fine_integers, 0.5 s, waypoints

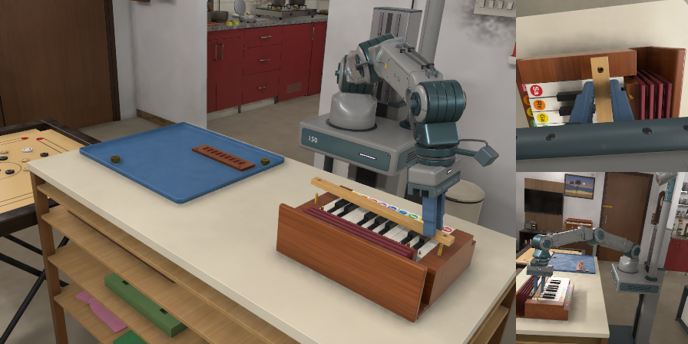R 604 505 135, 1 16 -99, 100 -1 1, 19. Base. Camera 1388 765 551, -69 -60 -39, -67 74 4
60402,50464,13470,-21535,-21305,-1854,1878,0,0,0

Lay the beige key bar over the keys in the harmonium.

60406,50445,12841,-21668,-21247,-1743,0,4,0,-1
